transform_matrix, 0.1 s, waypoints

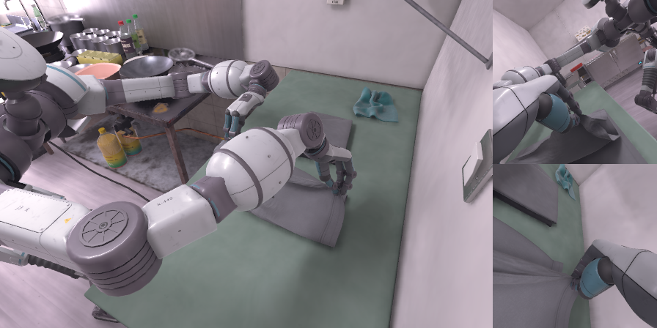R 1002 -57 98, 19 -33 -93, 82 57 -4, 0, tips 20 53 151, 25 70 154, 6 67 152. L 693 136 137, -20 -41 -89, 39 80 -46, 0, tips 21 -54 151, 32 -68 154, 6 -67 153. Base. Camera 785 -590 697, -6 73 -68, 100 3 -5
right matrix: -0.544 0.818 0.189 1.002 0.749 0.575 -0.329 -0.057 -0.378 -0.038 -0.925 0.098; gripper: 0.000; thumb: 0.020 0.053 0.151; index: 0.025 0.070 0.154; middle: 0.006 0.067 0.152
left matrix: -0.898 0.391 -0.204 0.693 0.441 0.796 -0.414 0.136 0.001 -0.462 -0.887 0.137; gripper: 0.000; thumb: 0.021 -0.054 0.151; index: 0.032 -0.068 0.154; middle: 0.006 -0.067 0.153
base: 0.000 0.000 0.000

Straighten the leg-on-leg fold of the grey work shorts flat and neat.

right matrix: -0.532 0.819 0.214 1.005 0.761 0.574 -0.302 -0.052 -0.370 0.002 -0.929 0.091; thumb: 0.025 0.079 0.138; index: 0.029 0.047 0.144; middle: 0.007 0.061 0.149
left matrix: -0.897 0.403 -0.183 0.697 0.442 0.822 -0.359 0.146 0.006 -0.402 -0.915 0.126; thumb: 0.026 -0.082 0.137; index: 0.029 -0.045 0.144; middle: 0.006 -0.059 0.149
base: 0.000 0.000 -0.001
